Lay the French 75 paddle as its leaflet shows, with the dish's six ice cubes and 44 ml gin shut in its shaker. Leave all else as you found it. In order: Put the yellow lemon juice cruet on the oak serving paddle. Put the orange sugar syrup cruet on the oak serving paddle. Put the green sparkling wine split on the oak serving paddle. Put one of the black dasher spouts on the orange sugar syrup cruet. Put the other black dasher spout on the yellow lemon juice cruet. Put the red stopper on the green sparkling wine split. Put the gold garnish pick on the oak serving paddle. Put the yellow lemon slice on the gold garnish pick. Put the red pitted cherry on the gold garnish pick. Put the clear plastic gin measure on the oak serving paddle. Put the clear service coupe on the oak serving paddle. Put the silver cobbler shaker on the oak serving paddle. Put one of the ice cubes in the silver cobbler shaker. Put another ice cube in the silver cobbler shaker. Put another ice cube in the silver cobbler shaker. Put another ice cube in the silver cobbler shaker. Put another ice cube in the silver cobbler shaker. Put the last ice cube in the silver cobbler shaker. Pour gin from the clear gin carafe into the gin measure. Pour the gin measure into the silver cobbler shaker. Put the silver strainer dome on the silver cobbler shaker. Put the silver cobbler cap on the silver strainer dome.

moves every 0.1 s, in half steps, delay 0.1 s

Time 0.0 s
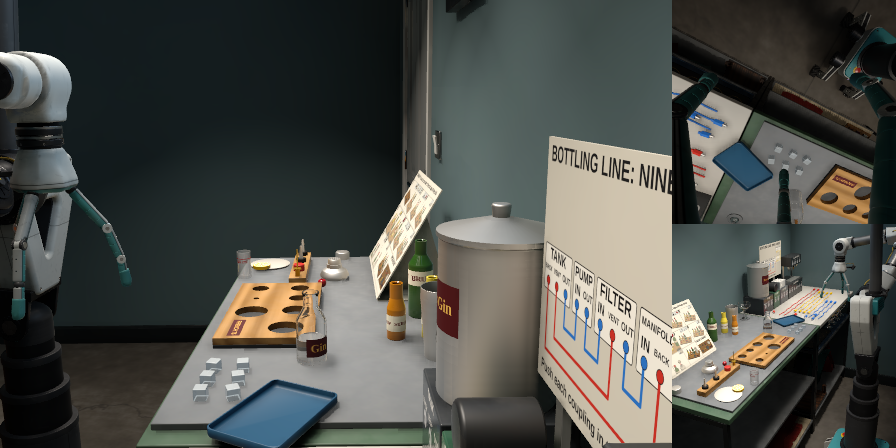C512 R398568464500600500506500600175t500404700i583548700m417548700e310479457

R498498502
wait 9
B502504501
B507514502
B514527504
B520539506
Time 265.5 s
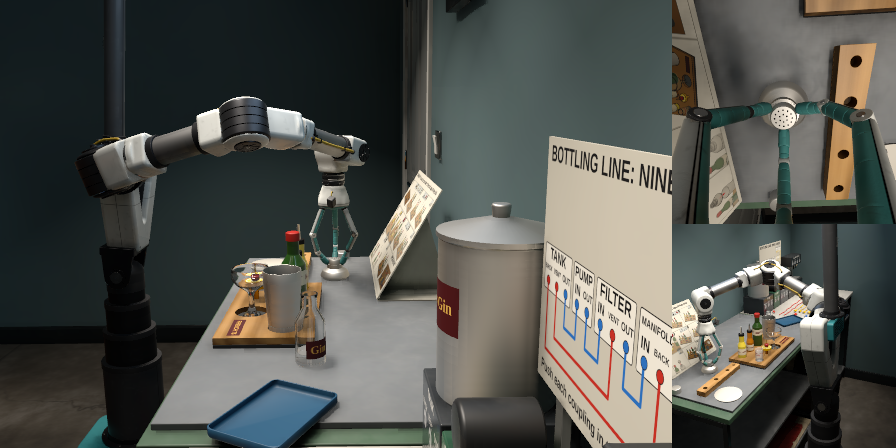C512 R498608655500600500417500556039t500473700i523513699m478512699e451515582

Rt500517495i479488493m522488493
Rt500501500i499500500m501500500
Rt500502500i496498500m503499500
Rt500513496i482490494m517490494
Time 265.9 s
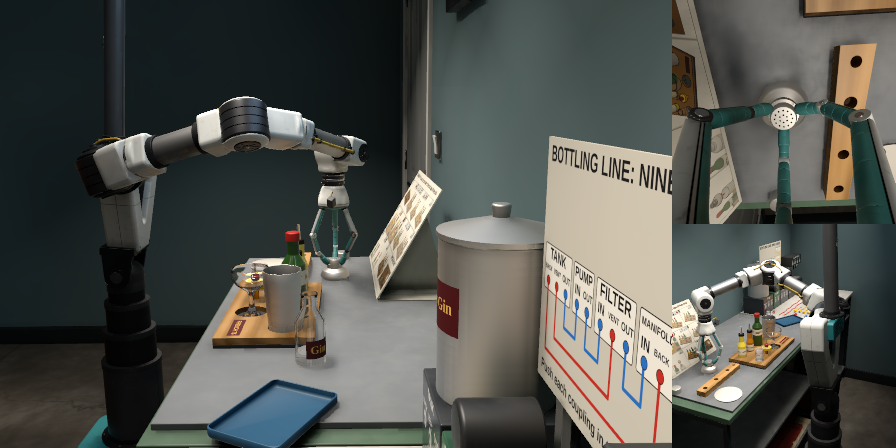C512 R498608655500600500417500556032t500476699i519511699m482510699e451515582

Rt500526491i468482486m532482486
Rt500529489i464479482m536480482
Rt500527490
R498500502t500526491i463478482m536479482
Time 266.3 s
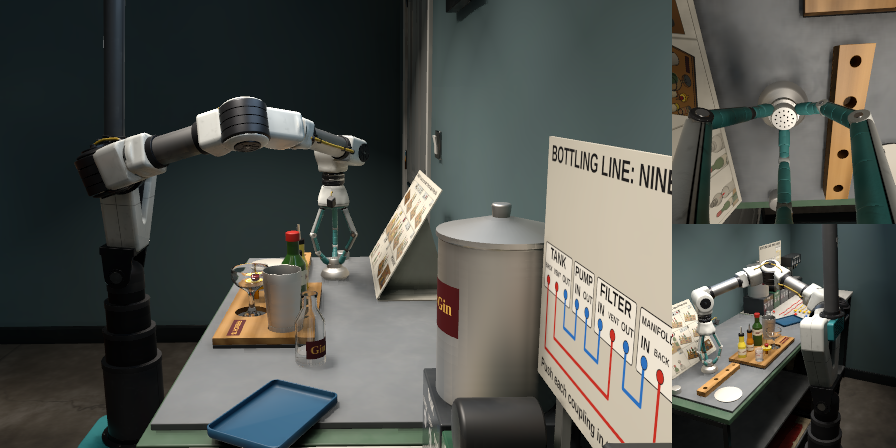C512 R498608655500600500417500556028t500480697i519511699m483510699e451515582

hold
hold
R496468490
R492436478
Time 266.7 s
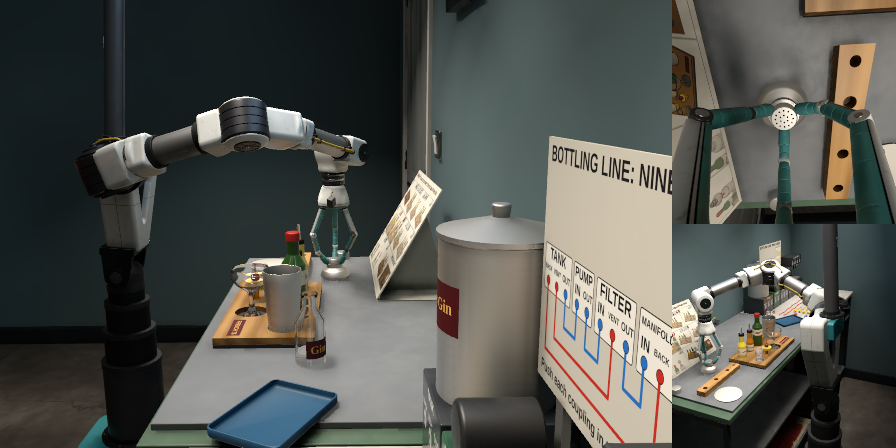C512 R498607655500600500417500556028t500479698i518511699m483510699e451514582

R488400462
R484386450
R484380442
R484378440500500502500
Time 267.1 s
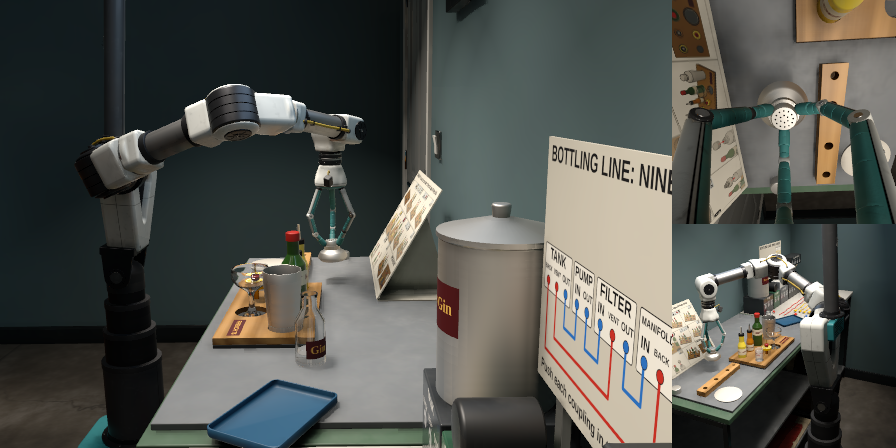C512 R496589646501600500417500556028t500479698i518511699m483510699e444506574

R482378442e456456460
R482378440e456460462
R480382434t500525491i462479481e452462460
R480392424500500502500e450470454
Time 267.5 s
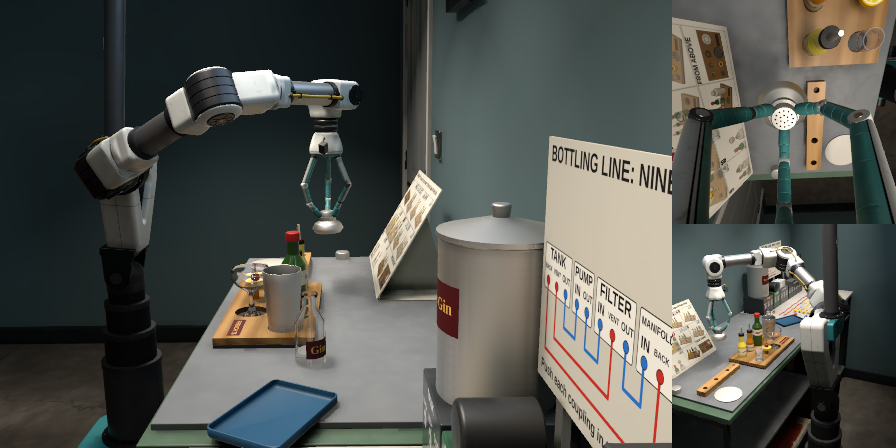C512 R493568635500600500417500556028t500479698i518511699m483510699e436498566

R477412408
R473432392
R469458380
R467478374
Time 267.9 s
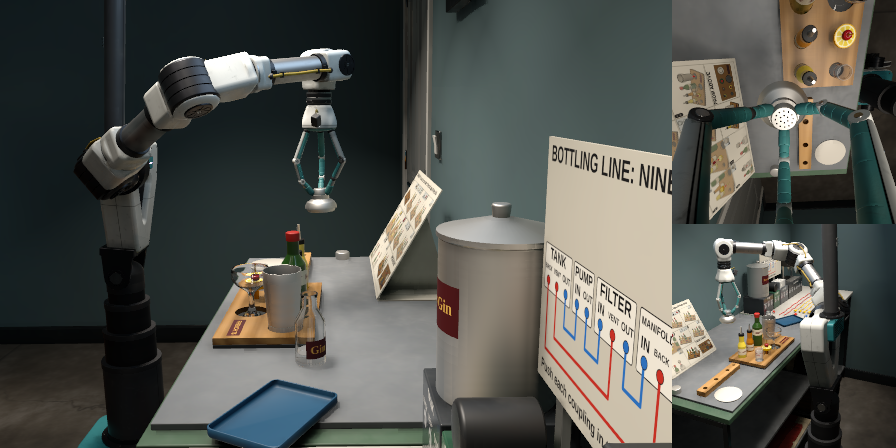C512 R489555616499600501417499556028t500479697i518511699m483510699e425496554

R467490372
R467496372500500502500e434530426
R467496372t500525492i464479482m537481482e432530432
R467496372e432532438
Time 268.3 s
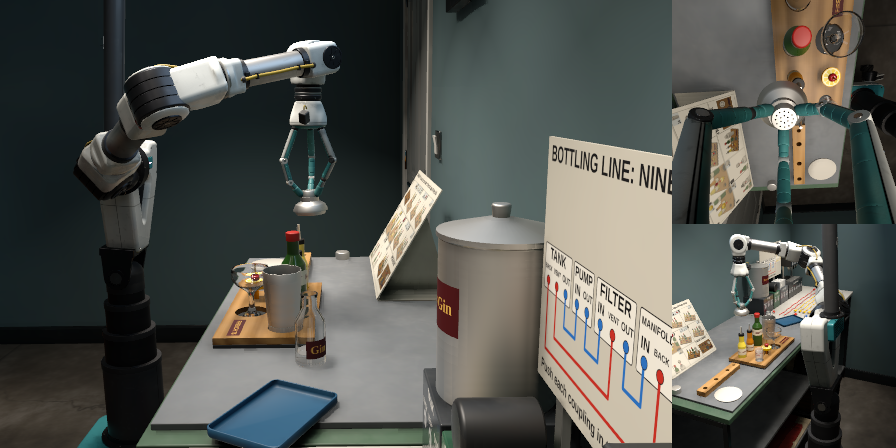C512 R483554592499600502417498556027t500480697i517511699m483509698e413502541

R467498372
R467498372
R467496372
R467498374
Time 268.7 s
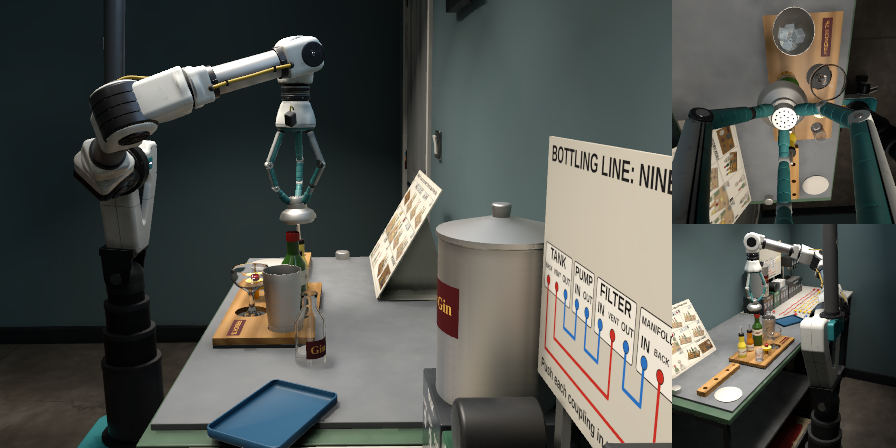C512 R477554569499600502417498555027t500480698i517511699m483509698e402508531

R471512386
R475530404498500502500e454536470
R482550436
R488564464
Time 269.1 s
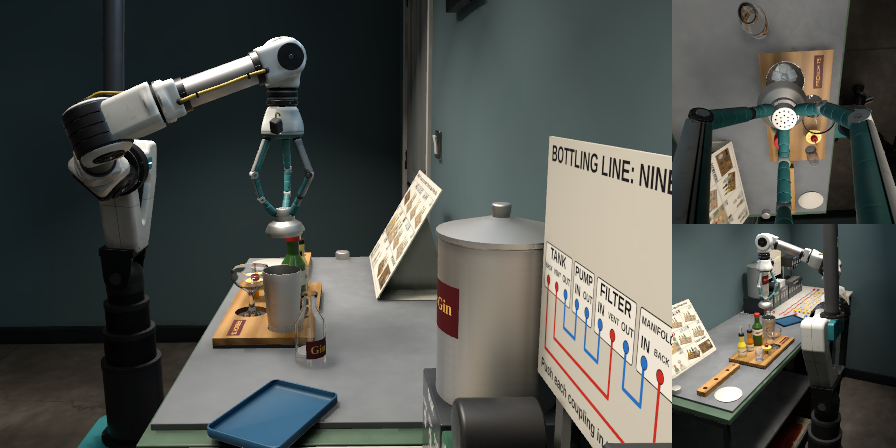C512 R473559550498600502417497556027t500480698i517511699m483509698e394515525

R494570488
R496564496
R496542502t500524492i464478481m537482482
hold
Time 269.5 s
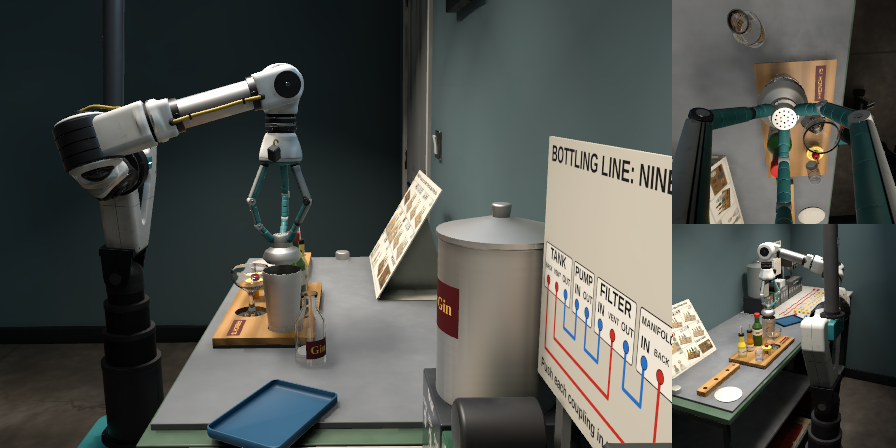C512 R472570548498600501417497556027t500480698i518511699m483509698e391520523

hold
hold
hold
hold
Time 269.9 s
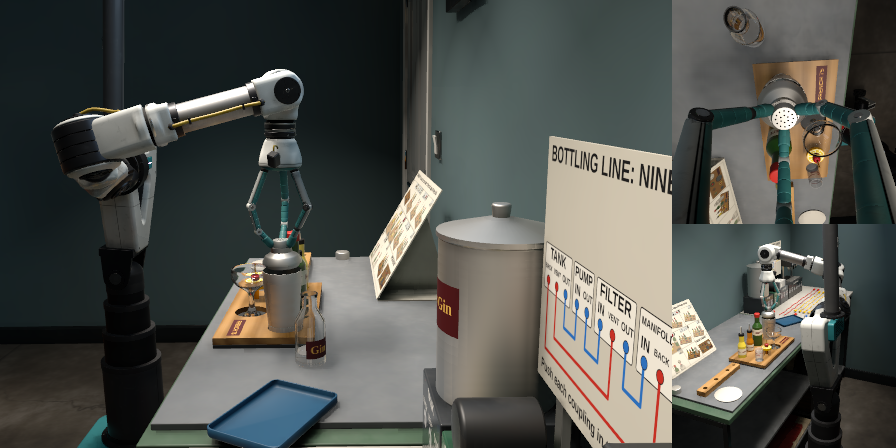C512 R472571548498600501417498556027t500479698i518511698m484510698e391521523

R498500500
R496504498
R496508498
R496510500
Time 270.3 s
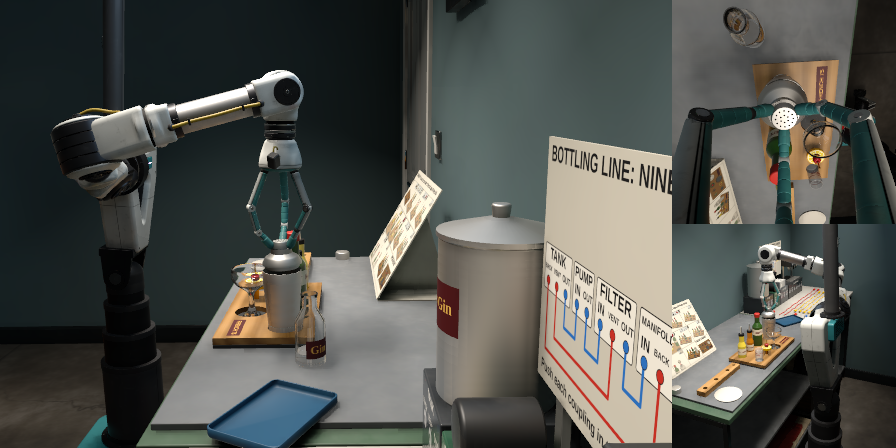C512 R472572548498600501417498556027t500479698i518511698m484510698e391521523

R498510502
R498510504
R498508504
R498508504
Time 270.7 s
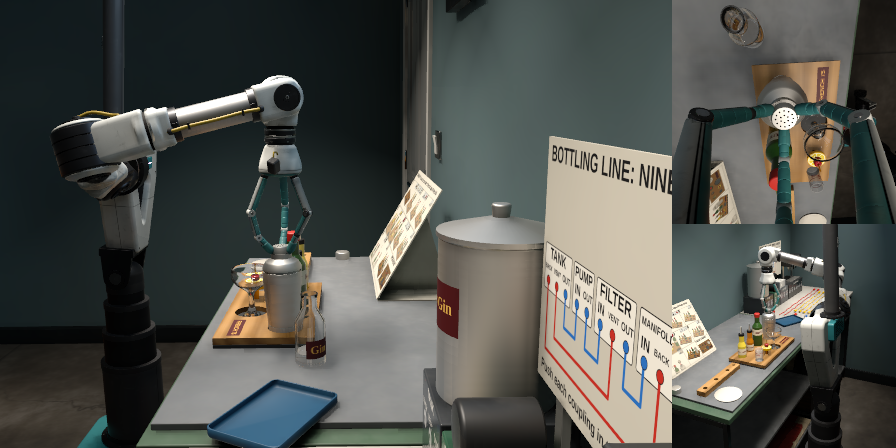C512 R472574548498600501417498556027t500479698i518510698m484509698e391522522

R498510502
R498514502
R498518502
R498520502i463480482m536483483
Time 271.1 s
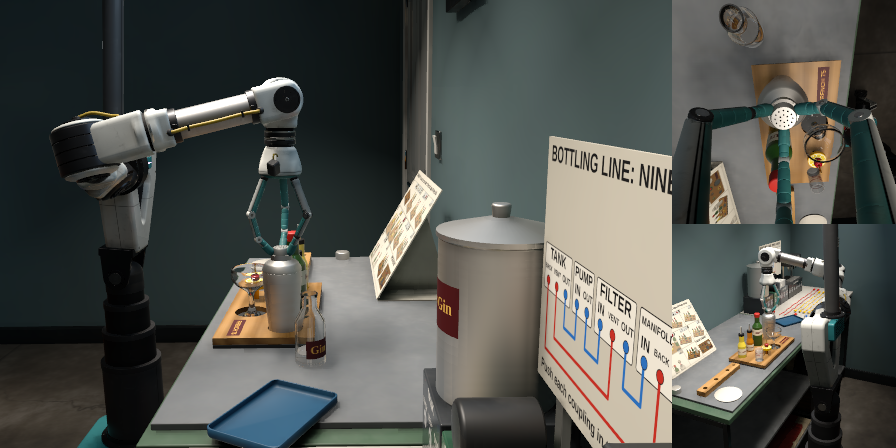C512 R472575548498600501417498556027t500479698i518510698m484509697e391522522

R498524500
R498528500t500527490i465480484m533481484
R500498500
hold
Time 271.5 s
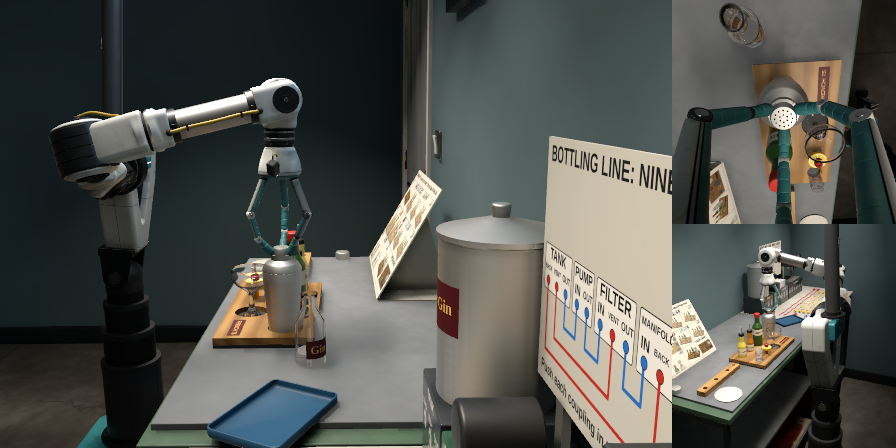C512 R472575548498600501417498556027t500479698i518509697m484509697e391522522

R500500502
hold
hold
hold
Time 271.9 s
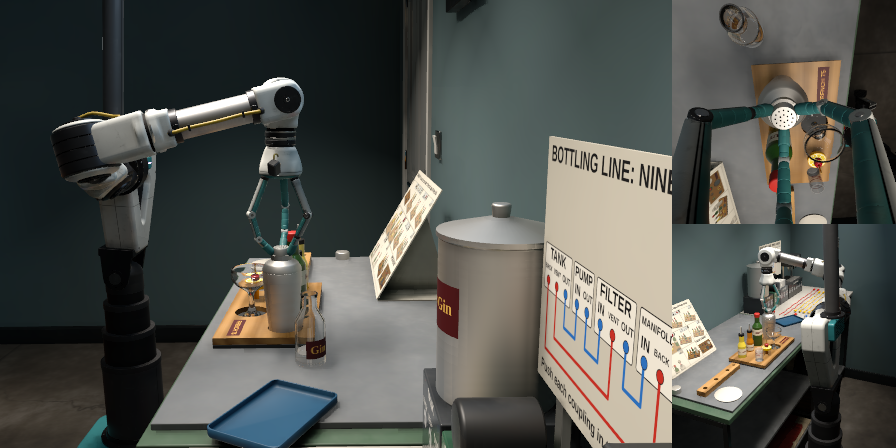C512 R472575548498600501417497556027t500479698i518510698m484509697e391522522

hold
hold
R498500502
hold
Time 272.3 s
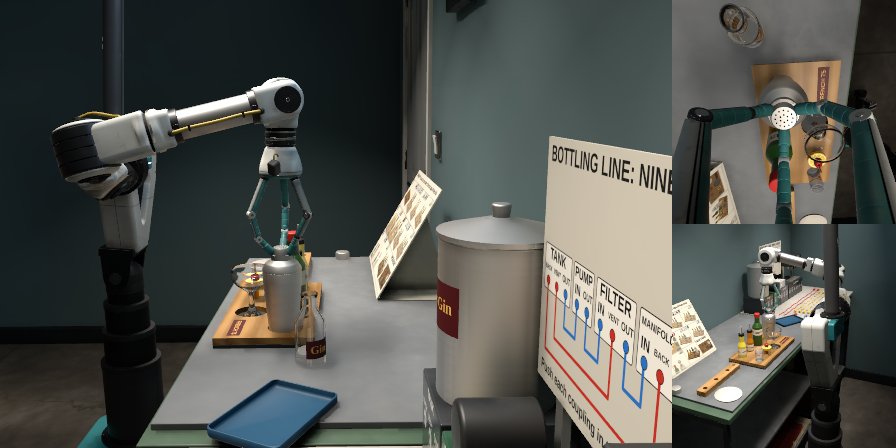C512 R472575548498600501417497556027t500479698i518510698m484509697e391522522

hold
R498498502
hold
hold
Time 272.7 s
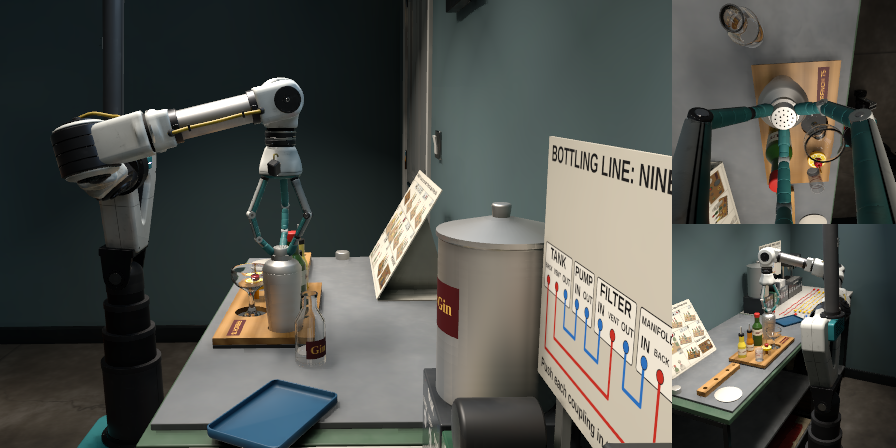C512 R472575548498600501417497556027t500479698i518510698m484509697e391522522

hold
hold
hold
hold
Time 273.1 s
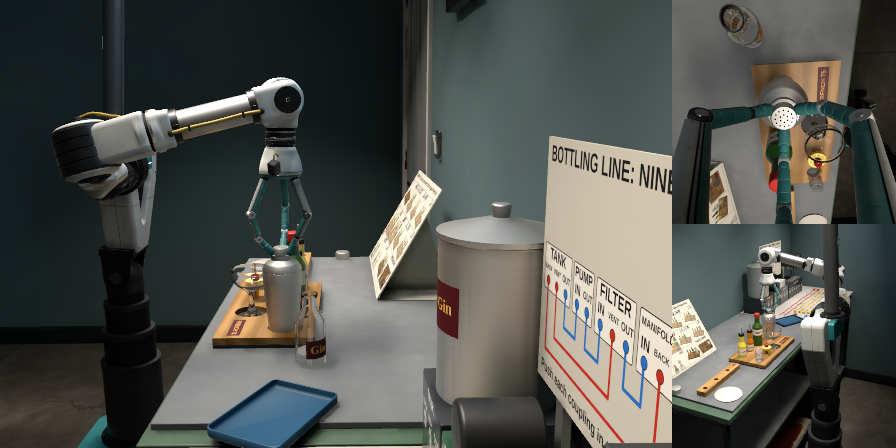C512 R472575548498600501417497556027t500479698i518510698m484509697e391522522

hold
Rt500519494i474485490m524486490
Rt500505499i492496498m507496498
Rt500499500i501500500m499500500
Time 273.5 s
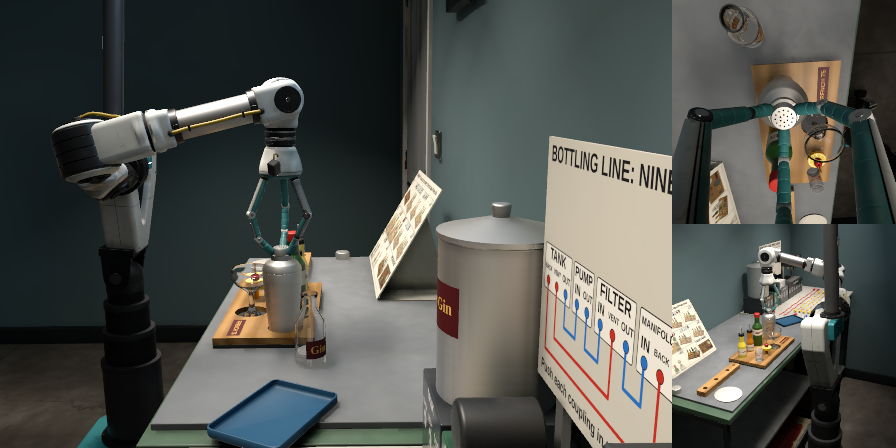C512 R472575548498600501417497556028t500479698i519510698m484509698e391522522

R498498502t500499500i501501500m499501500
Rt500498500i501501500m499501500
Rt500498500i501501500m499501500
Rt500496500i503501500m497501500
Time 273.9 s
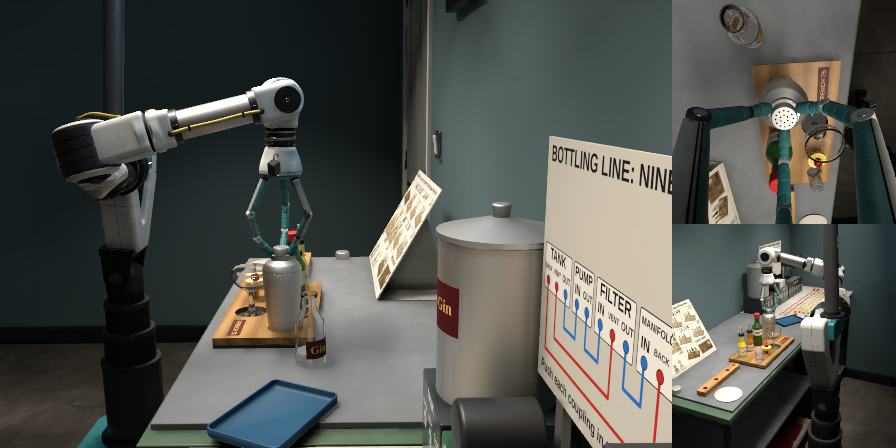C512 R472575548498600501417497556033t500476698i521512698m482511698e391522522

Rt500498500
Rt500498500i503502500m495503500
Rt500498501i502502501m496503501
R498490504t500497501i502502501m496503501
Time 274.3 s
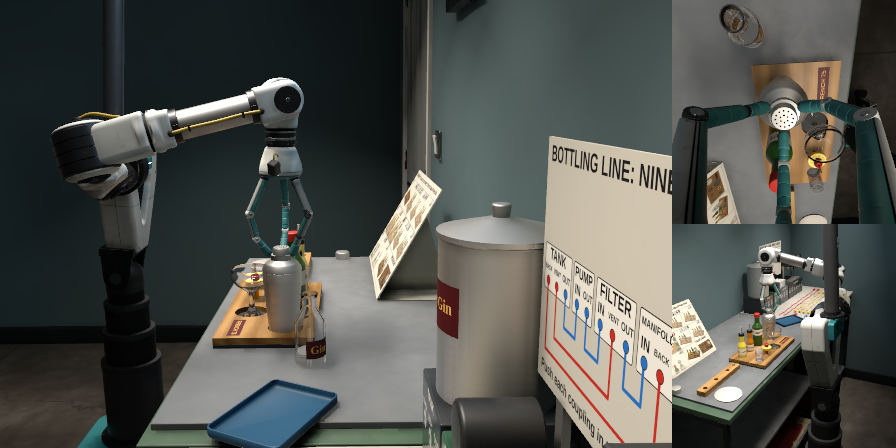C512 R472575548498600501417498556042t500473698i524514698m477513698e391523522

R496468504
R498442506t500498501m498501501
R500426518i501501500
R504428540t500496500i504502500m496502500
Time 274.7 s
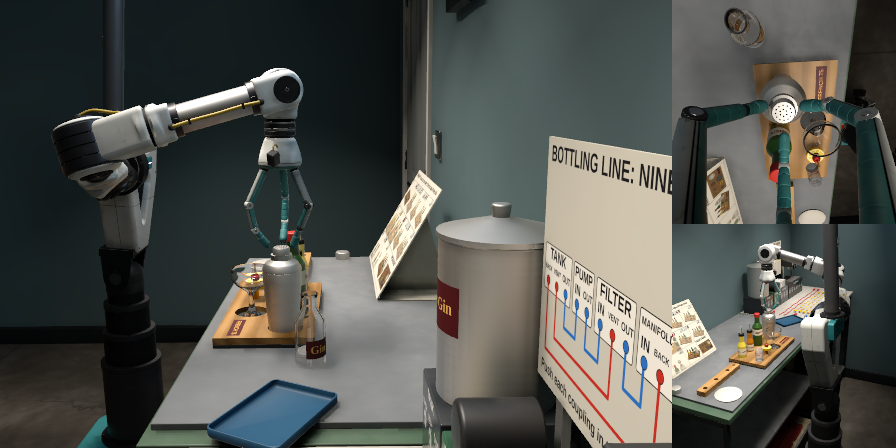C512 R472567548498600501417498556047t500470700i525515699m474515700e392520523

R512448574t500492500i508505500m493504500
R517470604e542464526
R521490624e548466530
R521498632e554464536
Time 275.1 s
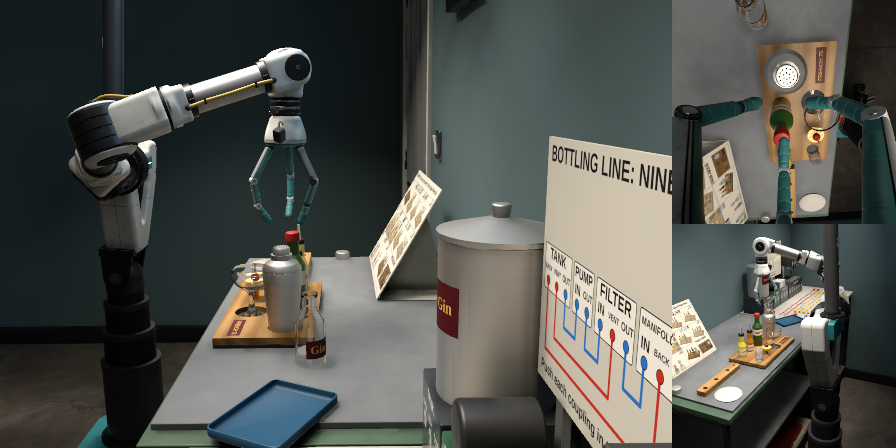C512 R475561564498600501417498556063t500462700i533519699m467519700e399513528

R523502634
R523502634
R523502634502500498500
R521504634
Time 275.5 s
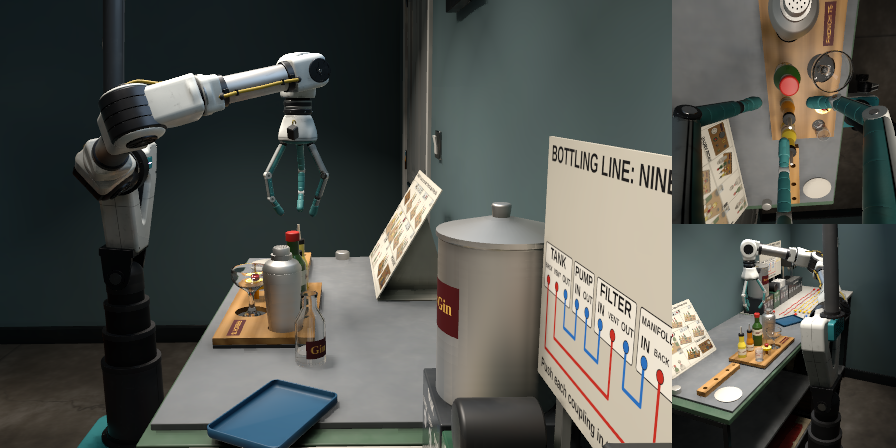C512 R480561588498600500417498556064t500462700i533519699m467519700e411507537

R521504634e562472558
R521508634
R521512632500500498500
R521520632
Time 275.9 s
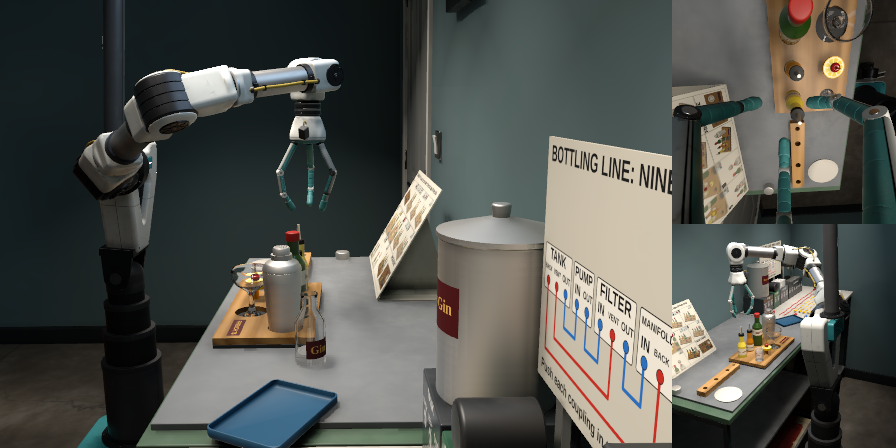C512 R484563611498600500417498556064t500462700i533519699m467519700e423501549

R521528628
R521536626e562496578
R521544624
R521548624
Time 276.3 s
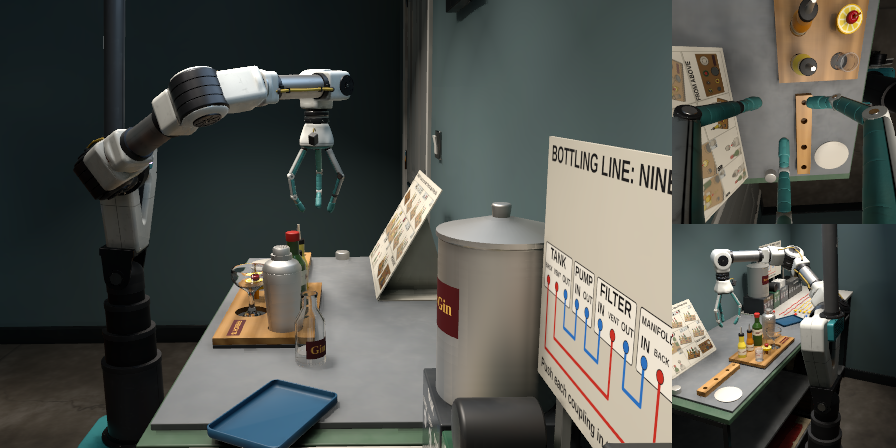C512 R489569634498600500417499556064t500462700i533519699m467519700e435500564

R521550622
R519552622
R519552622
R519552622
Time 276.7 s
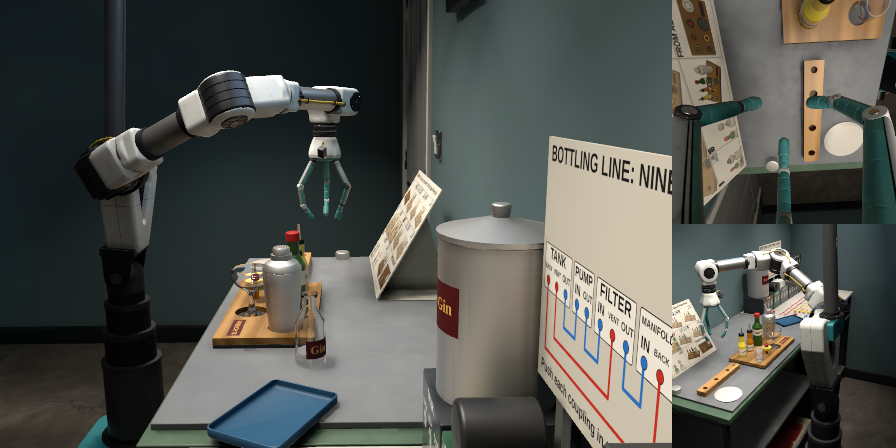C512 R493579656498600500417498556064t500462700i533519699m467519700e446503581

R521552622
R521552622500500496500e537528608
R519554622e531530612
R519552622e525534614
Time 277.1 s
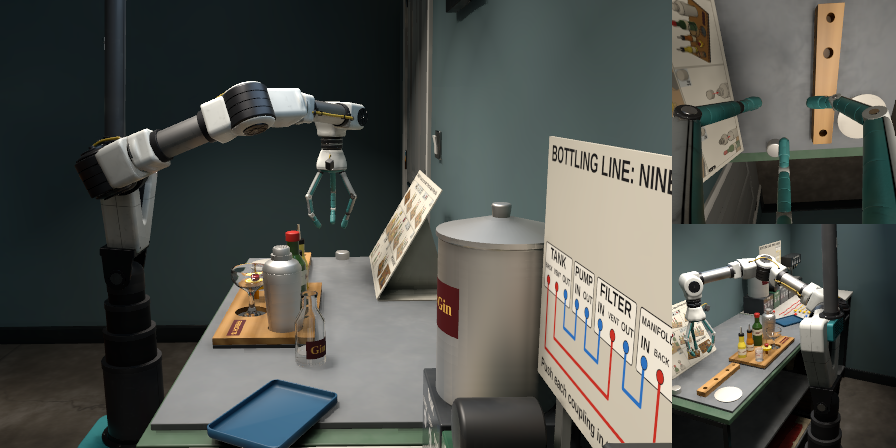C512 R497589677499600500417499556064t500462700i533519699m467519700e453507601

R519552622
R521552620
R519554612
R515554598
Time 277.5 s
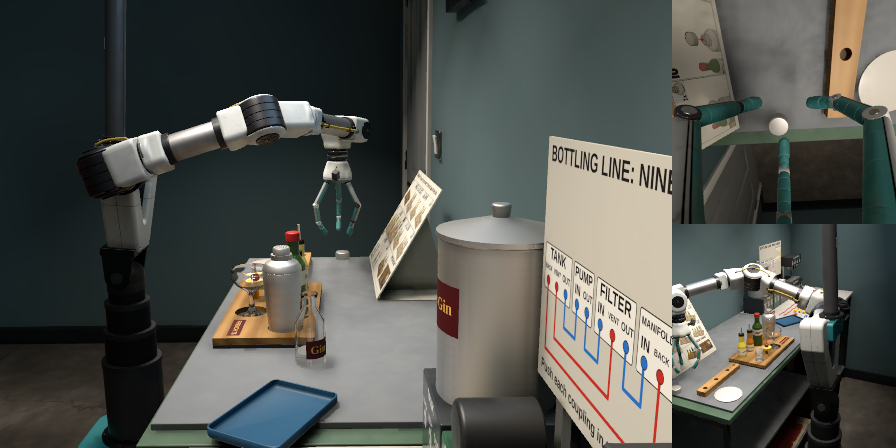C512 R501598698499600500417499556064t500462700i533519699m467519700e456516623

R508558564
R504554534
R500536510
hold
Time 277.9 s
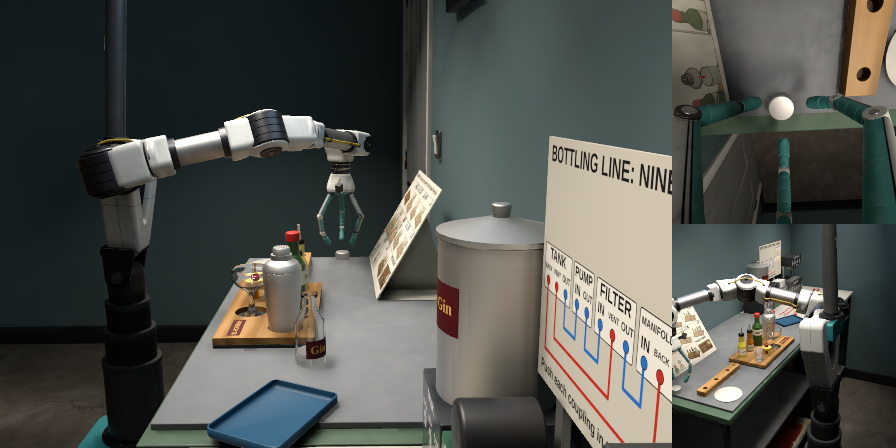C512 R503608707499600500417500556064t500462700i533519699m467519700e456523632

hold
hold
hold
hold
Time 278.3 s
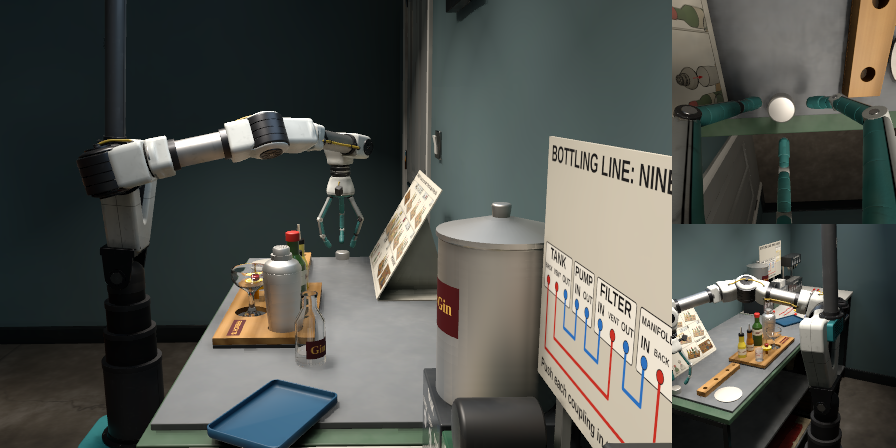C512 R503609707500600500417500556064t500462700i533519699m467519700e456523631

hold
R498500500
hold
hold
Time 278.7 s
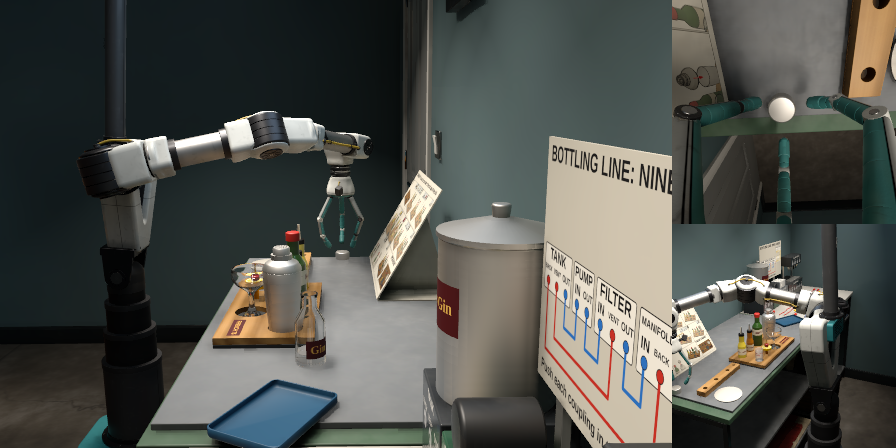C512 R503609707500600500417500556064t500462700i533519699m467519700e456523631

hold
R498514502t500503500i498498500m503498500
R500530502t500505500i496498500m504497500
R502542502t500505500i496498500m504497500
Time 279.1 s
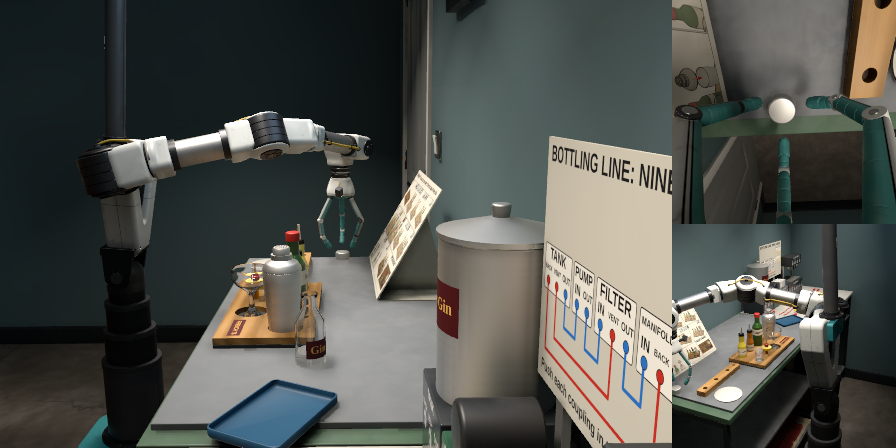C512 R503611707500600500417500556059t500465700i532518699m469518700e457525631

R502540500t500504500i496498500m503498500
R500526502t500507498i492495498m509495498
R498512502t500501500i499499500m501500500
Ri501500501
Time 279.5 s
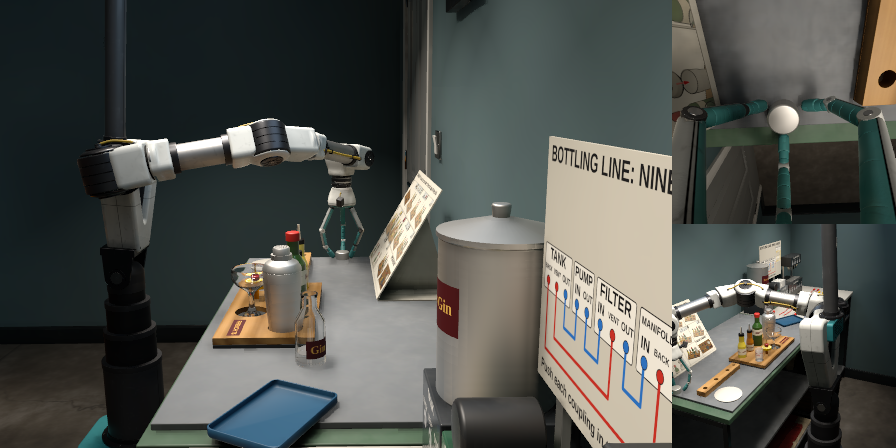C512 R504617707500600500417500556044t500471698i525514698m476514699e457528632

Rt500501501i500500501m501500501
Rt500505500i494497500m504498500
Rt500505500i496498500
Rt500505500i496498500m504497500
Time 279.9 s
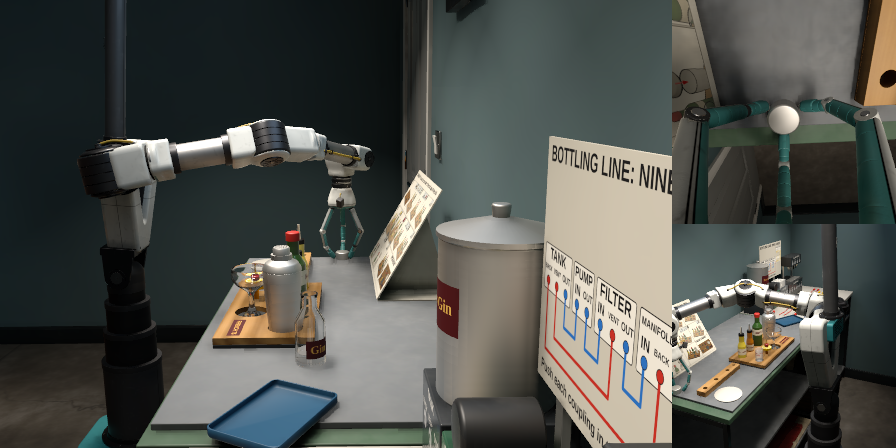C512 R504617707500600500417500556040t500473699i523513699m477514699e457528632

Rt500501500i496498500m504497500
Rt500501500i499499500m501499500
Rt500512496i486491495m515491495
Rt500524492i472484489m528484489
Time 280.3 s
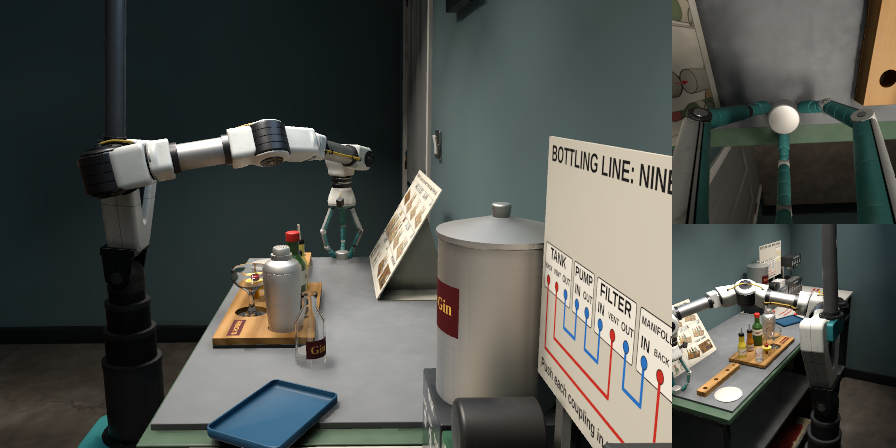C512 R504617707500600500417500556038t500475699i522513699m478513700e457528632

Rt500531488i463479483m537479482
Rt500522493i472483489m528484489
Rt500519495i475483490m526484490
Rt500518495
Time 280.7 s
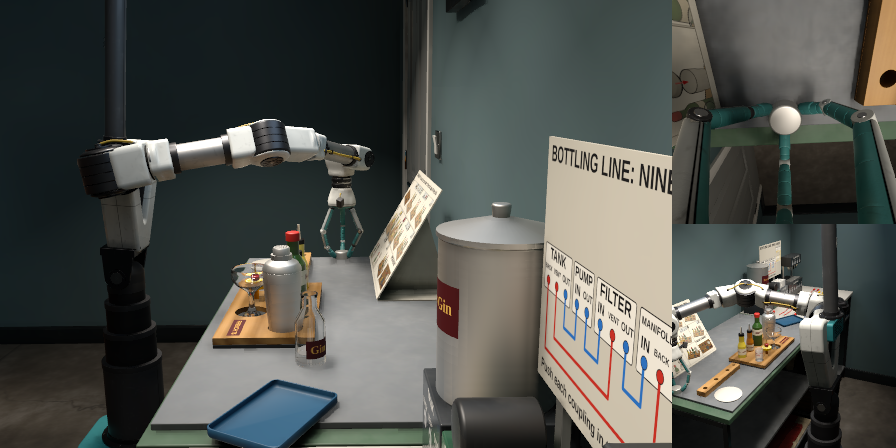C512 R504617707500600500417500556035t500477698i521513699m479513699e457528632

hold
hold
R498470500
R496442496
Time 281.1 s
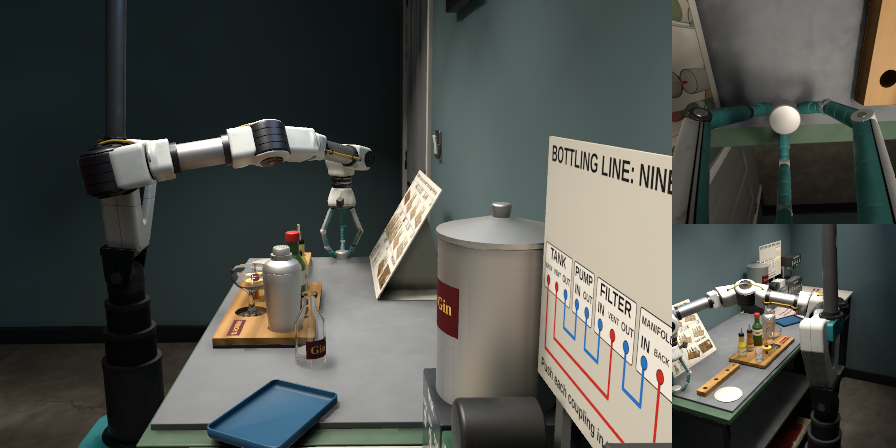C512 R504616707500600500417500556035t500477698i521513699m479513699e457527632

R494422480
R488422458
R484430426
R479438402
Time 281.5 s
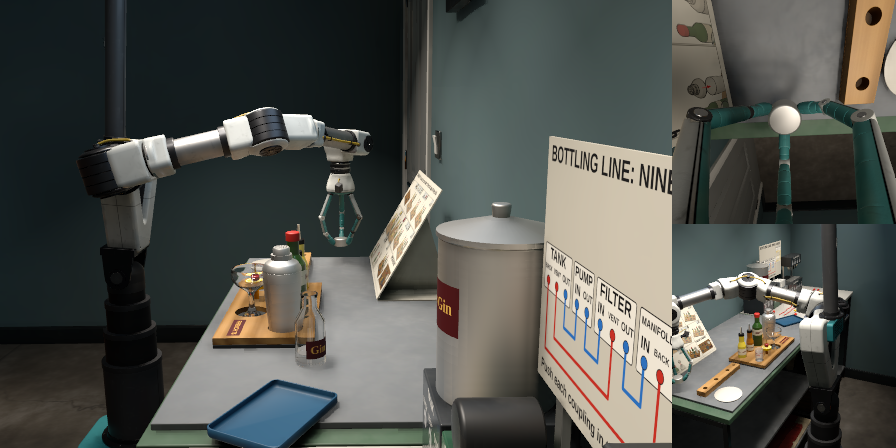C512 R502603700500600500417500556035t500477698i521513699m479513699e456518623

R475446384
R475448380t500522493i470481487m529483487e483454382
R475448380t500525491i467479485m533481485
R475446380t500528490i464477483m536479483
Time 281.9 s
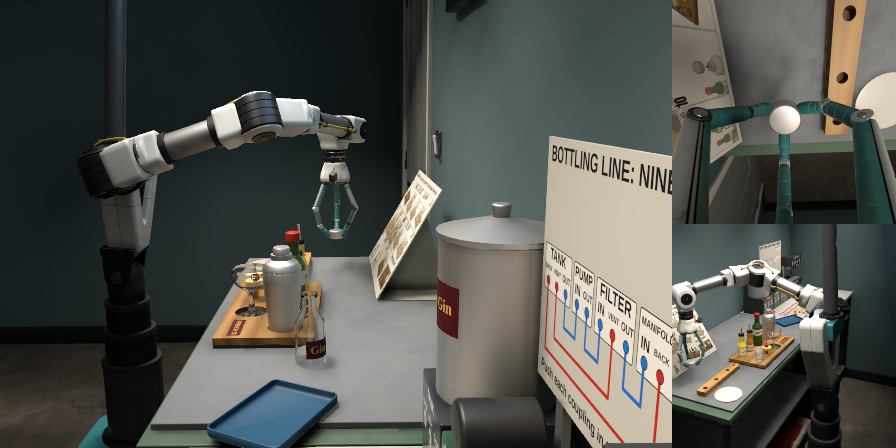C512 R498593679501600501417500556035t500477698i521513699m480513699e453509601

R475448380t500525492i467479485m532481486
R475448382t500518495i474483489m525484490
R473448382t500520494i472482488m527483489
R475448382500500502500t500519495i474483489m525485490
